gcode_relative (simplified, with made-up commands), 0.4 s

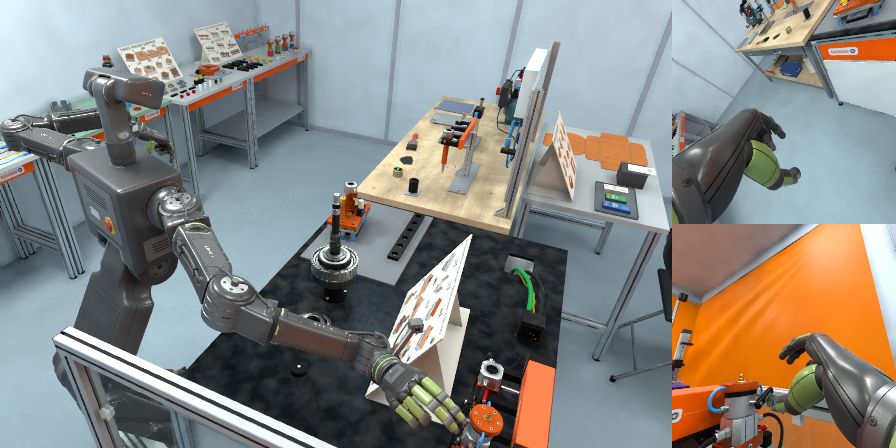R 45 -966 1164, -7 -97 -24, -50 -18 85, 59, tips 14 9 124, 24 82 125, 6 83 125, -10 40 66, -22 39 60. L 314 395 1068, 0 0 -100, -99 17 0, 34, tips 15 -13 124, 15 -80 125, 6 -43 74, -10 -40 66, -21 -39 60. Base. Camera -441 -1135 1834, 63 56 -54, 68 -73 3

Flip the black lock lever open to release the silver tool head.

T1 G91 G1 X9.6 Y3.2 Z11.9 A0.0 B0.0 C0.0 S53.4
T1 M100 (thumb) 0.1 1.1 -0.6
T2 G91 G1 X-0.2 Y0.6 Z-0.2 A0.0 B0.0 C0.0 S33.8
